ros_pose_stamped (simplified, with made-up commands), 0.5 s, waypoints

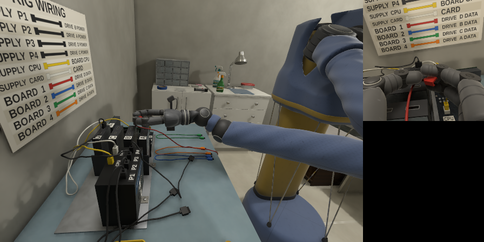R 224 -1025 980, 5 -100 -5, -98 -4 -21, 0, tips 0 -14 158, 15 4 159, -15 14 160. Base. Camera 787 -902 1231, -91 9 -41, 7 100 7
pose: {position: {x: 0.2243, y: -1.0253, z: 0.9796}, orientation: {x: 0.469, y: -0.554, z: 0.547, w: 0.417}}
gripper: {position: 0.0003}
thumb: {thumb_x: 0.0000, thumb_y: -0.0135, thumb_z: 0.1580}
index: {index_x: 0.0152, index_y: 0.0041, index_z: 0.1594}
middle: {middle_x: -0.0152, middle_y: 0.0145, middle_z: 0.1600}
base: {forward: 0.0000, left: 0.0000, turn_left: 0.000}

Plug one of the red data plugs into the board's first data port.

pose: {position: {x: 0.2202, y: -0.9957, z: 0.9900}, orientation: {x: 0.497, y: -0.569, z: 0.521, w: 0.397}}
gripper: {position: 0.0000}
thumb: {thumb_x: 0.0000, thumb_y: -0.0132, thumb_z: 0.1579}
index: {index_x: 0.0152, index_y: 0.0038, index_z: 0.1592}
middle: {middle_x: -0.0152, middle_y: 0.0136, middle_z: 0.1592}
